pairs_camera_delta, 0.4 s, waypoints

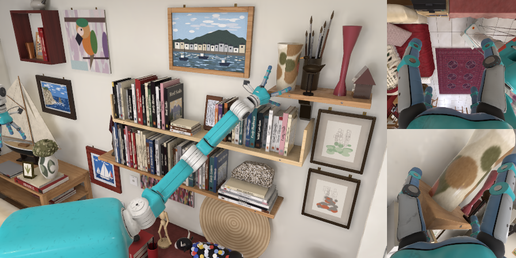R 369 -193 1287, 79 -53 30, 51 31 -80, 126, tips 0 -73 123, 96 0 109, 0 72 123, -96 0 109. L -843 43 1300, 0 93 36, 97 -9 23, 126, tips 0 73 123, 73 0 123, 0 -73 123, -73 0 123. Camera 1450, 0 -93 -36

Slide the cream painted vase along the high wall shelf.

R: position x=+25 y=-4 z=+12 rotation rx=-0.6 ry=-0.3 rz=+0.9 thumb thumb_x=+0 thumb_y=+0 thumb_z=+0 index index_x=+0 index_y=+0 index_z=+0 middle middle_x=+0 middle_y=+0 middle_z=+0 ring ring_x=+0 ring_y=+0 ring_z=+0 | L: position x=+0 y=+0 z=+0
